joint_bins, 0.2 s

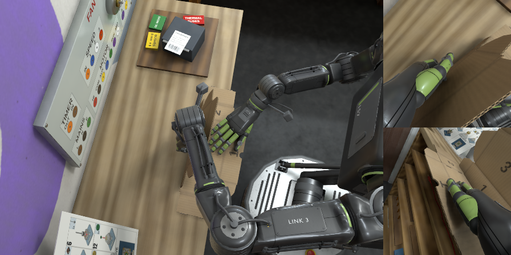R joints 4 22 -33 109 44 -52 -30, 380 -18 762, 14 23 -96, 47 84 26, 30, tips 55 104 74, 27 143 97, 4 154 101, -18 144 98, -40 122 85. L joints 90 29 -101 87 95 -73 58, 462 76 914, -60 -12 -79, -80 7 60, 0, tips 64 -95 80, 23 -80 105, 5 -84 111, -13 -78 106, -32 -69 91. Torso joints 430. Base. Camera 378 484 1973, 12 -38 -92, -95 -31 1

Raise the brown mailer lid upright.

129 127 127 127 125 126 130 40 128 128 128 129 128 127 128 128 128 128 128 128 128 128 128 121 113 118 116 116 128 144 0 128 128 128 128 128 128 128 128 128 128 128 128 128 128 128 130 128 128 128
